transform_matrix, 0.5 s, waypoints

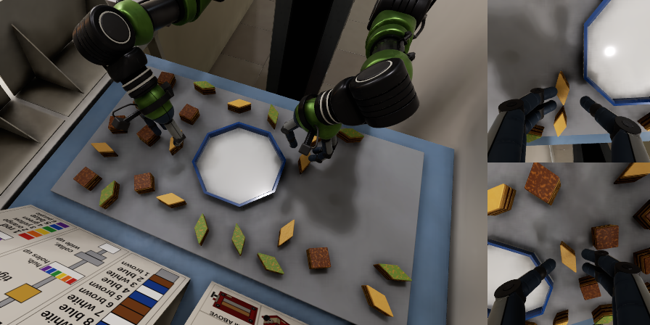R 552 -174 75, 0 0 -100, -33 -94 0, 38, tips 0 -28 146, 12 27 147, -12 27 147. L 465 132 78, -1 -1 -100, -13 -99 1, 34, tips 0 26 145, 12 -25 147, -12 -25 147. Base. Camera 783 116 587, -41 -17 -90, -39 92 0
right matrix: 0.945 -0.328 0.000 0.552 -0.328 -0.945 0.000 -0.174 0.000 0.000 -1.000 0.075; gripper: 0.038; thumb: 0.000 -0.028 0.146; index: 0.012 0.027 0.147; middle: -0.012 0.027 0.147
left matrix: 0.992 -0.127 -0.006 0.465 -0.127 -0.992 -0.005 0.132 -0.005 0.006 -1.000 0.078; gripper: 0.034; thumb: 0.000 0.026 0.145; index: 0.012 -0.025 0.147; middle: -0.012 -0.025 0.147
base: 0.000 0.000 0.000

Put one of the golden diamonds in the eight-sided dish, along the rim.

right matrix: 0.944 -0.329 -0.001 0.550 -0.329 -0.944 0.000 -0.174 -0.001 0.000 -1.000 0.076
left matrix: 0.997 -0.075 0.003 0.470 -0.075 -0.997 -0.003 0.139 0.003 0.003 -1.000 0.076; gripper: 0.035; thumb: 0.000 0.026 0.146; index: 0.012 -0.026 0.146; middle: -0.012 -0.026 0.146
